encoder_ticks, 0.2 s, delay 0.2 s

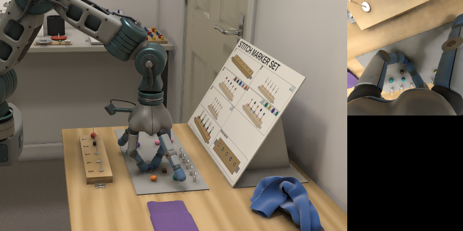R joints 73 -54 24 103 0 53 -43, 476 -289 20, 1 0 -100, 92 40 1, 12, tips 0 -16 157, 122 0 140, 0 16 157, -123 0 139. Torso joints 468. Base. Camera 204 -1452 580, 26 90 -34, 97 -26 4
2884,1435,2321,3219,2043,2650,1563,12,0,-16,157,122,0,140,0,16,157,-123,0,139,468,0,0,2048

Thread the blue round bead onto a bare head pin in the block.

2889,1423,2284,3240,2044,2667,1569,10,0,-16,156,122,0,140,0,14,156,-121,0,141,468,0,0,2048
